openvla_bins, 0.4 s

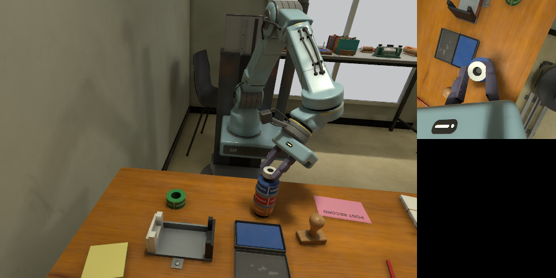R 138 64 576, -62 77 13, -42 -46 78, 31. Camera 465, 5 -87 -49

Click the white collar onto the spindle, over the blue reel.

128 132 130 128 128 128 58
